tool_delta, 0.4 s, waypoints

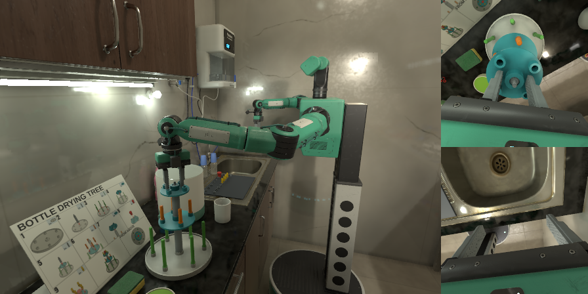R 293 320 1885, 0 100 0, 35 0 94, 110. L -167 322 778, 0 100 0, 90 0 43, 41. Base. Camera 609, 0 23 97, 100 2 0

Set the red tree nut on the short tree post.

R500500500500500499500 L500500486499500501501 B500500500
